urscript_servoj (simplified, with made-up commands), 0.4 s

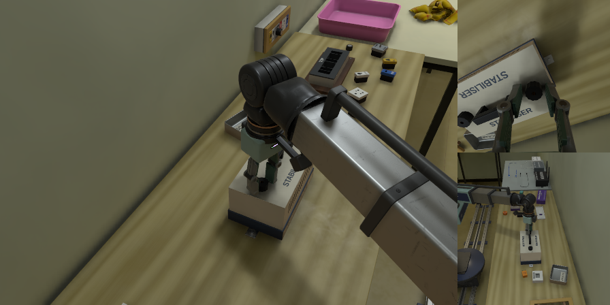R joints 30 99 132 132 0 -99 -6, 671 -357 124, 0 0 -100, 41 91 0, 37. Torso joints 552. Camera 488 101 639, 37 -65 -67, -88 -47 -3
servoj([0.5210, 1.7232, 0.132, 0.132, -0.0009, -1.7209, -0.1035])
rq_move(158)
set_torso([0.552])

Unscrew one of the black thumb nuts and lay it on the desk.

servoj([0.5204, 1.7217, 0.132, 0.132, -0.0029, -1.7213, 0.9234])
